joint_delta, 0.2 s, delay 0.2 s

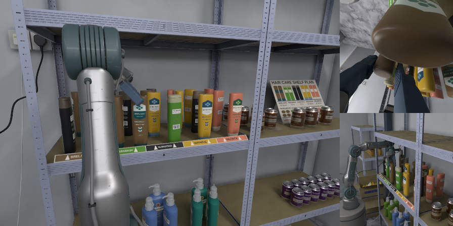R joints -4 8 84 -42 98 100, 472 -135 1212, -12 -67 -74, 99 -16 -1, 45. Torso joints 43. Base. Camera -301 -26 1333, 93 -29 -22, -29 -96 1

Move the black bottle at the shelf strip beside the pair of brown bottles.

R451518463444559512499 B500500500
